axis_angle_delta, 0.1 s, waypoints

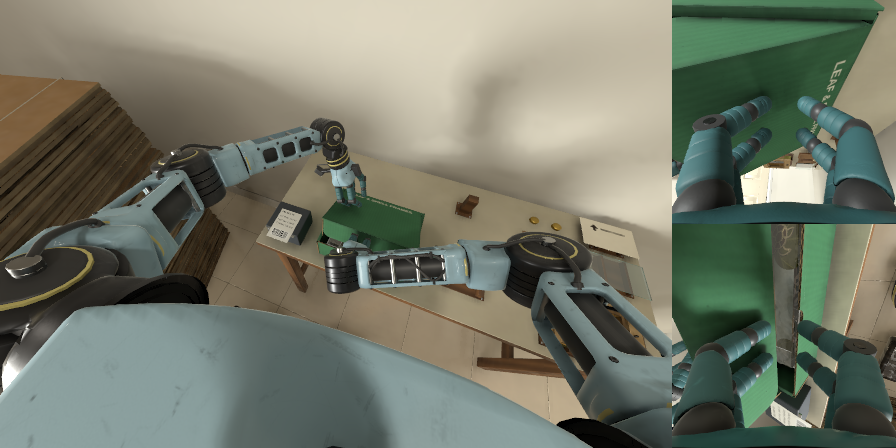R 370 41 139, 56 -4 -83, -83 6 -56, 24, tips 19 -19 131, 19 21 131, -19 21 131, -19 -20 130. L 528 91 173, -6 -42 -91, 100 -8 -4, 23, tips 19 20 131, 19 -19 131, -19 -21 131, -19 21 131. Base. Camera 116 22 729, 48 15 -87, 31 -95 0

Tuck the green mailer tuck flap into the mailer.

right position: -0.7 0.1 -2.2; rotation: 0.23 0.97 -0.02 1.9; gripper: 2.7; thumb: 0.0 -0.4 0.1; index: 0.0 0.0 0.0; middle: 0.0 0.0 0.0; ring: 0.0 -0.5 0.1
left position: -0.9 0.1 -1.8; rotation: -0.77 -0.50 0.41 0.3; gripper: 2.9; thumb: 0.0 0.1 0.0; index: 0.0 -0.5 0.1; middle: 0.0 -0.1 0.0; ring: 0.0 0.0 0.0
base: 0.0 0.0 0.0
